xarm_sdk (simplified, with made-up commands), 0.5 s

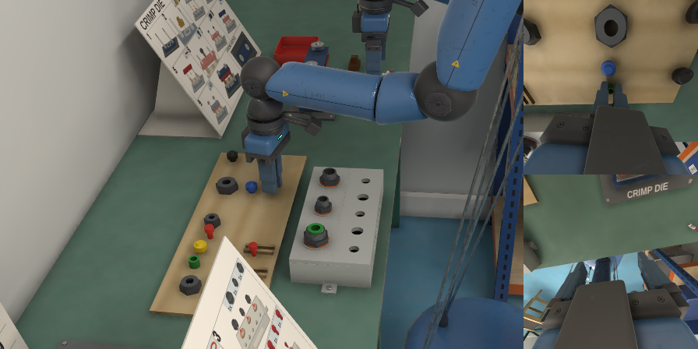R 315 -159 130, 0 0 -100, 0 -100 0, 94. L 485 125 20, 0 0 -100, -21 -98 0, 13. Base. Camera 181 1307 857, 22 -80 -55, -97 -21 -8
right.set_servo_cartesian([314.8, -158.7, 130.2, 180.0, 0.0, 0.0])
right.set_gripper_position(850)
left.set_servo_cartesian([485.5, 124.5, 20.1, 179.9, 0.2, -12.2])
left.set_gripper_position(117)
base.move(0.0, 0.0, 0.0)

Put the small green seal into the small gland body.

left.set_servo_cartesian([485.4, 124.9, 40.9, 180.1, -0.5, -12.2])
left.set_gripper_position(0)
base.move(0.0, -0.2, 0.0)
